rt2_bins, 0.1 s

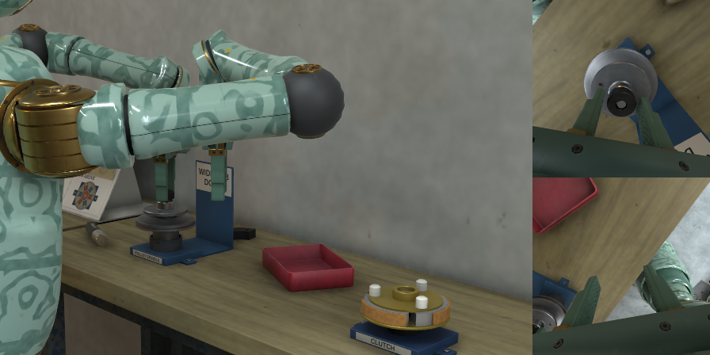R 414 -157 181, 0 0 -100, -71 -70 0, 56. L 494 83 126, 0 1 -100, 80 60 1, 42. Base. Camera -503 -1181 472, 69 69 -19, 71 -71 1

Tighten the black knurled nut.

0 128 128 128 128 128 128 126 128 128 128 128 128 156 158 128 128 128
